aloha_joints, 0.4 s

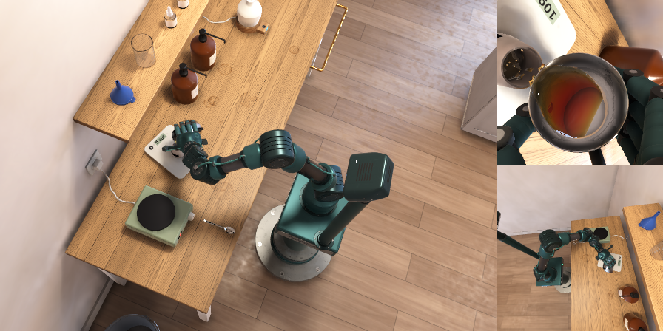R joints -28 30 100 55 24 47, 641 41 119, 47 -60 -65, 36 -54 76, 66, tips 0 -44 144, 35 30 146, 12 39 147, -12 40 147, -35 35 146. Camera 194 789 1797, 8 -39 -92, -93 -37 7
[-0.486, 0.530, 1.747, 0.962, 0.418, 0.823, 0.52, 0.000, -0.044, 0.144, 0.035, 0.030, 0.146, 0.012, 0.039, 0.147, -0.012, 0.040, 0.147, -0.035, 0.035, 0.146]

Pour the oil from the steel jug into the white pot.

[-0.487, 0.529, 1.745, 0.965, 0.420, 0.818, 0.40, 0.000, -0.009, 0.135, 0.035, 0.021, 0.144, 0.012, 0.021, 0.144, -0.012, 0.021, 0.144, -0.035, 0.022, 0.145]
